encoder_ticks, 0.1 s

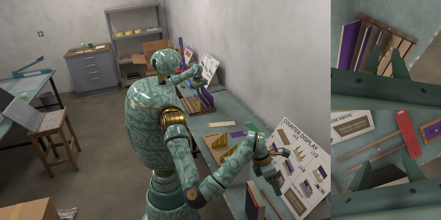R joints 1 59 29 122 105 -139 71, 380 -526 203, 31 -26 -92, -21 -96 21, 60. L joints 16 61 7 109 117 -138 -13, 403 477 150, 10 0 -99, -98 -18 -10, 23. Torso joints 339. Base. Camera -50 -1082 933, 9 87 -48, 98 -17 -13
2061,2723,2377,3436,3238,461,2859,60,2231,2746,2125,3284,3384,478,1899,23,339,0,0,2048

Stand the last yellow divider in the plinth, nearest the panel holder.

2060,2723,2377,3436,3238,461,2860,60,2228,2761,2115,3189,3387,472,1727,23,339,0,0,2048
